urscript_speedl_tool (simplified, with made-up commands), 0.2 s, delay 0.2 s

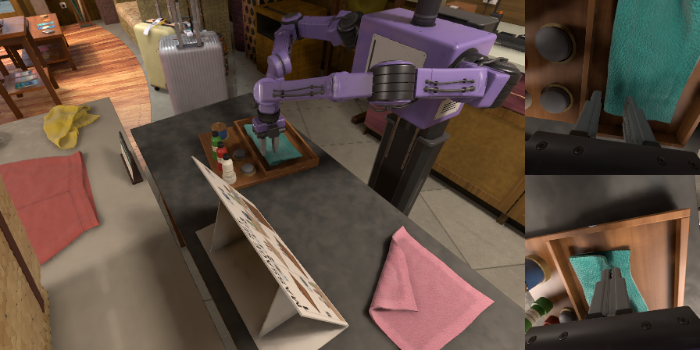R -4 609 978, -25 96 -10, 90 27 35, 2. L 8 609 782, 0 100 0, 93 0 37, 33. Base. Camera 673, -2 68 73, 100 2 0

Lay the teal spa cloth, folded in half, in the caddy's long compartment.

right: speedl(in_tool([-0.001, -0.023, 0.006, 0.02, 0.01, 0.00]), a=5)
right: rq_move(255)
left: speedl(in_tool([0.000, 0.000, 0.000, 0.00, 0.00, 0.00]), a=5)
left: rq_move(166)
set_base([0.000, 0.000, 0.00])
